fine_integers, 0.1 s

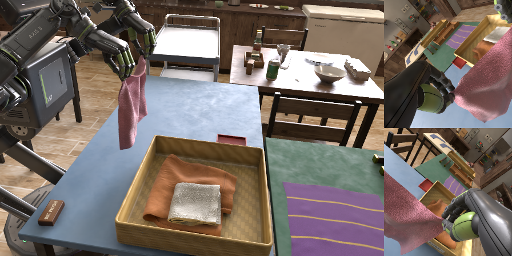R 441 -194 325, 18 2 -98, 98 10 18, 0, tips 15 44 121, 21 59 125, 4 55 123, -12 54 122, -28 56 109. L 448 18 321, 16 -5 -99, -93 33 -16, 0, tips 15 -42 123, 21 -57 126, 4 -54 124, -12 -50 122, -28 -53 109. Base. Camera 741 -1005 667, -9 85 -52, 99 13 5
44149,-19435,32531,20146,22380,2040,0,1488,4443,12132,2136,5891,12475,399,5491,12313,-1225,5397,12159,-2756,5627,10945,44813,1771,32064,-17457,24822,-1992,0,1484,-4174,12274,2102,-5741,12602,363,-5388,12406,-1233,-5043,12153,-2800,-5266,10924,0,0,0

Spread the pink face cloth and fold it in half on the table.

45029,-17673,32502,20071,22403,2120,0,1691,5168,11870,2056,5123,12214,406,5517,12308,-1226,5390,12160,-2752,5622,10946,45613,3646,32072,-17486,24734,-2150,0,1667,-5367,11811,2032,-4709,12269,385,-5160,12312,-1233,-5036,12154,-2795,-5262,10925,-1,-2,1
